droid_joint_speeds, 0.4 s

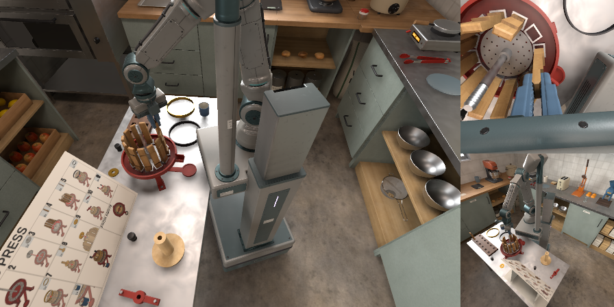R joints -61 7 19 125 -3 48 58, 133 362 232, 0 0 -100, 41 -91 0, 8. Torso joints 499. Base. Camera -516 276 840, 58 -18 -80, -28 -96 1

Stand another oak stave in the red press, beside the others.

[-0.01, 0.09, 0.00, 0.07, -0.05, -0.15, 0.05, 1.00, 0.000, 0.000, 0.000, 0.000]
